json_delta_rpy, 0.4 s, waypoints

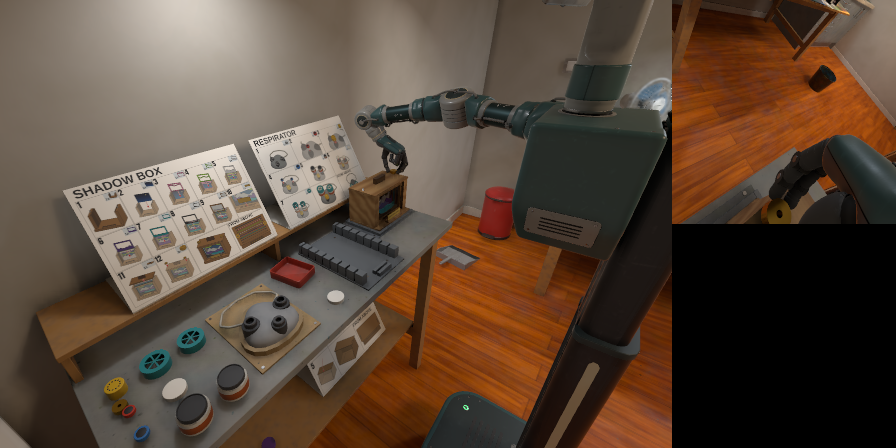R 607 -333 1008, 0 1 -100, -91 -41 -1, 23, tips 15 28 124, 24 65 125, 7 66 125, -10 42 56, -22 42 51. Base. Camera 24 702 1447, 56 -66 -50, -77 -63 -4

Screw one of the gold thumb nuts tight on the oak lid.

{"arm": {"position": {"x": -0.4, "y": -0.4, "z": 1.0}, "rotation": {"roll": -0.7, "pitch": -0.5, "yaw": 46.3}, "grip": 0.23, "thumb": {"thumb_x": -0.1, "thumb_y": 1.2, "thumb_z": -0.3}, "index": {"index_x": -0.2, "index_y": -0.6, "index_z": -0.2}, "middle": {"middle_x": 0.0, "middle_y": 0.0, "middle_z": -0.1}, "ring": {"ring_x": -0.1, "ring_y": -0.1, "ring_z": -0.1}, "little": {"little_x": 0.4, "little_y": 0.1, "little_z": 0.3}}}
